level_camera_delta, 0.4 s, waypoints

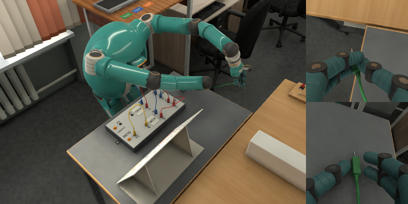R 129 1088 1218, -45 61 65, 58 -35 73, 17, tips 0 -17 145, 12 17 147, -12 16 146. L 419 945 1038, 38 92 -5, -55 18 -82, 0, tips 0 8 145, 12 1 143, -12 -12 147. Base. Camera 1109, -4 71 70, 100 5 0

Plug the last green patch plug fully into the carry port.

R501501499500500500491t500504500i500494500m500495500 L500500500t500490496i500502500m500516492 B500500500
